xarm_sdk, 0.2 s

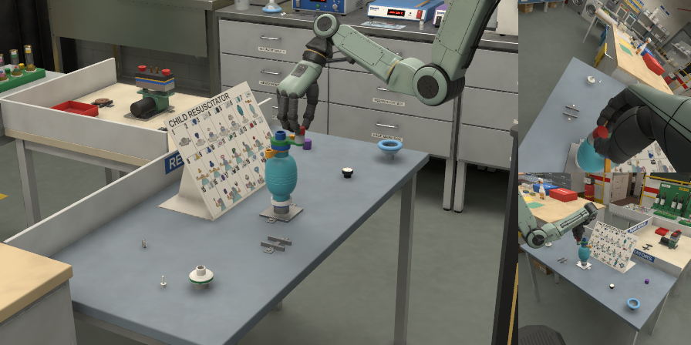R 516 162 268, 0 0 -100, 3 100 0, 19, tips 20 38 148, 31 76 149, 8 75 149, -13 49 73. Base. Camera -903 1617 994, 68 -62 -39, -68 -73 -2
arm.set_servo_cartesian([515.9, 161.9, 267.9, 180.0, -0.2, 178.3])
arm.set_gripper_position(139)
arm.move_thumb(19.8, 37.8, 147.6)
arm.move_index(30.8, 76.1, 149.1)
arm.move_middle(8.0, 75.3, 148.9)
arm.move_ring(-13.3, 48.5, 73.1)
base.move(0.0, 0.0, 0.0)

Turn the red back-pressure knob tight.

arm.set_servo_cartesian([514.3, 162.0, 267.8, 179.9, -0.2, 157.0])
arm.set_gripper_position(30)
arm.move_thumb(21.6, 56.2, 141.4)
arm.move_index(29.3, 66.9, 146.4)
arm.move_middle(7.6, 65.0, 145.1)
arm.move_ring(-13.3, 49.0, 71.3)
